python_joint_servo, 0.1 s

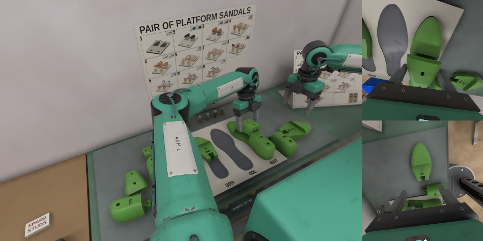R joints 103 77 -95 124 -84 94 -43, 450 -381 169, 0 0 -100, -100 -1 0, 85. L joints 90 -13 -95 63 -73 88 -101, 519 -215 92, -25 -2 -97, 7 -100 0, 80. Torso joints 587. Base. Camera 84 257 614, 73 -28 -62, -42 -90 -8
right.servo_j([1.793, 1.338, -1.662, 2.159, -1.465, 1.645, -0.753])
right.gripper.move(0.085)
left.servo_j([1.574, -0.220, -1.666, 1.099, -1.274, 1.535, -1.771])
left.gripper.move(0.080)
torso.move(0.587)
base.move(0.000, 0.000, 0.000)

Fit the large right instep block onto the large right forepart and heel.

left.servo_j([1.559, -0.220, -1.676, 1.101, -1.284, 1.522, -1.771])
left.gripper.move(0.070)
